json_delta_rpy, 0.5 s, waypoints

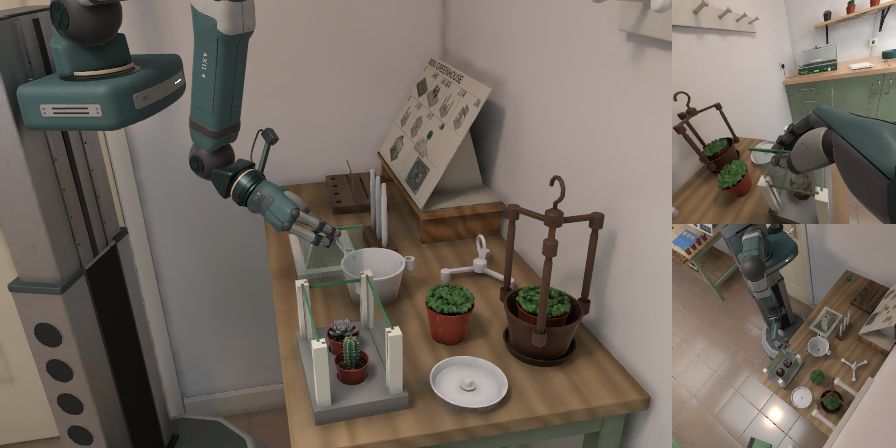R 497 -150 221, 76 27 -59, 34 -94 1, 0, tips 15 41 124, 23 54 125, 7 55 125. Base. Camera 679 -990 652, -18 88 -43, 98 17 -5

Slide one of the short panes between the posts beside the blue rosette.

{"arm": {"position": {"x": -1.0, "y": -0.1, "z": -21.9}, "rotation": {"roll": 0.1, "pitch": -0.5, "yaw": -0.5}, "thumb": {"thumb_x": -0.4, "thumb_y": 12.4, "thumb_z": -4.4}, "index": {"index_x": -1.0, "index_y": -6.0, "index_z": -2.0}, "middle": {"middle_x": -1.4, "middle_y": -5.7, "middle_z": -2.6}}}
